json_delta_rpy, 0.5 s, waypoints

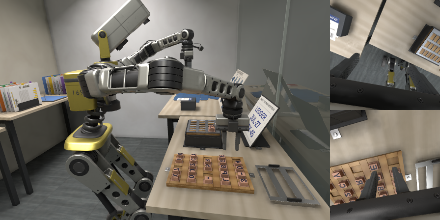R 525 -244 834, 0 0 -100, 97 -24 0, 33. L 447 276 1067, 0 0 -100, 0 -100 0, 110. Base. Camera 275 -892 1183, 2 96 -28, 100 -3 -5

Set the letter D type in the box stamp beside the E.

{"right": {"position": {"x": 8.2, "y": -70.7, "z": -27.6}, "rotation": {"roll": -0.1, "pitch": -0.1, "yaw": 0.0}}, "base": {"forward": -0.2, "left": 0.0, "turn_left": 0.0}}
